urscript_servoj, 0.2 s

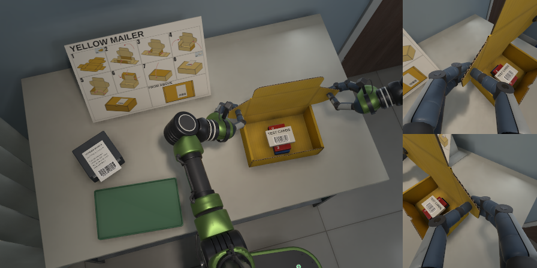R joints 15 21 65 59 -106 10, 637 -174 981, 52 60 -60, 77 -64 2, 0, tips 0 -4 144, 12 8 146, -12 17 146. L joints 10 12 77 61 -97 20, 621 132 982, 60 -53 -60, -68 -74 -3, 0, tips 0 8 144, 12 -4 145, -12 -11 147. Torso joints 778. Base. Camera 158 316 2144, 33 -6 -94, -14 -99 1
servoj([0.2650, 0.3651, 1.1308, 1.0215, -1.8524, 0.1805]) # right
rq_move(255) # right
set_thumb([0.000, -0.004, 0.144]) # right
set_index([0.012, 0.008, 0.146]) # right
set_middle([-0.012, 0.017, 0.146]) # right
servoj([0.1800, 0.2135, 1.3473, 1.0691, -1.6985, 0.3431]) # left
rq_move(255) # left
set_thumb([0.000, 0.008, 0.144]) # left
set_index([0.012, -0.004, 0.145]) # left
set_middle([-0.012, -0.011, 0.147]) # left
set_torso([0.778])
set_base([0.000, 0.000, 0.0000])

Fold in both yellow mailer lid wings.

servoj([0.2447, 0.1500, 1.4015, 1.0808, -1.6512, 0.3267]) # right
rq_move(254) # right
set_thumb([0.000, 0.011, 0.136]) # right
set_index([0.012, -0.006, 0.139]) # right
set_middle([-0.012, 0.002, 0.141]) # right
servoj([0.1176, 0.0279, 1.5486, 1.0883, -1.4374, 0.4683]) # left
set_thumb([0.000, -0.008, 0.136]) # left
set_index([0.012, 0.006, 0.139]) # left
set_middle([-0.012, 0.007, 0.139]) # left
